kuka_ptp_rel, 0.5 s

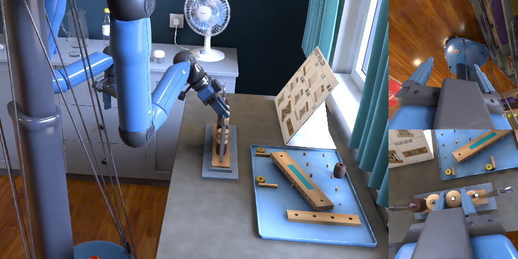R joints -28 -4 121 -37 -98 56, 466 -164 166, 49 -42 -77, -65 -76 1, 36. L joints 6 -29 132 0 -103 0, 256 233 64, 0 0 -100, 10 -100 0, 94. Torso joints 743. Base. Camera -476 -1188 832, 55 69 -47, 80 -60 4

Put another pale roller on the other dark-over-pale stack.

R: PTP_REL {A1 0.02, A2 0.12, A3 -0.10, A4 0.01, A5 -0.04, A6 -0.06}
R: GRIP(50.9)
L: PTP_REL {A1 0.22, A2 0.09, A3 -0.10, A4 0.04, A5 -0.02, A6 -0.21}
